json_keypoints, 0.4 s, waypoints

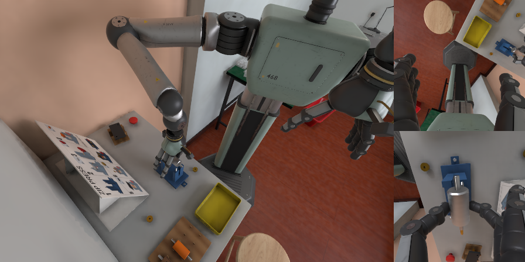R 360 -317 903, 0 2 -100, 91 -42 -1, 26, tips 0 -23 145, 23 84 143, 0 21 146, -23 78 145. L 408 38 1276, 0 0 -100, 0 -100 0, 126, tips 0 76 145, 23 -74 147, 0 -74 147, -23 -74 147. Base. Camera 746 -194 1560, -65 -9 -75, -28 95 13
{"right": {"points": [359.3, -320.1, 1023.2, 338.8, -307.9, 903.3, 380.5, -327.0, 903.0], "thumb": [0.0, -22.6, 144.5], "index": [23.0, 83.8, 143.2], "middle": [0.0, 21.0, 145.9], "ring": [-23.0, 78.2, 144.6]}, "left": {"points": [408.3, 38.2, 1395.8, 408.0, -34.6, 1275.7, 407.9, 111.5, 1276.0], "thumb": [0.0, 75.7, 144.9], "index": [23.0, -74.1, 146.5], "middle": [0.0, -74.1, 146.5], "ring": [-23.0, -74.1, 146.5]}, "base": [0.0, 0.0, 0.000]}

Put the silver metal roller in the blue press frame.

{"right": {"points": [344.7, -329.0, 1000.7, 329.9, -321.3, 880.9, 358.0, -334.3, 880.6], "thumb": [0.0, -5.1, 137.6], "index": [23.0, 89.6, 139.3], "middle": [0.0, -3.9, 135.5], "ring": [-23.0, 78.4, 144.3]}, "left": {"points": [409.4, 38.6, 1395.5, 409.0, -34.2, 1275.4, 408.9, 111.9, 1275.6]}, "base": [0.0, 0.1, 0.000]}
